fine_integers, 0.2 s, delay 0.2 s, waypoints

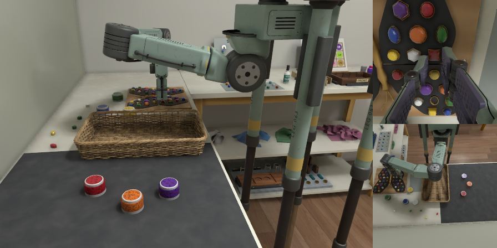R 413 -422 50, 0 0 -100, 9 100 0, 20. Base. Camera 562 775 437, -19 -90 -40, -98 21 0
41285,-42225,4960,1463,31376,-51,1970,0,0,0

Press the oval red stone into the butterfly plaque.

45785,-38541,11130,2583,31273,18,2465,32,-3,-3
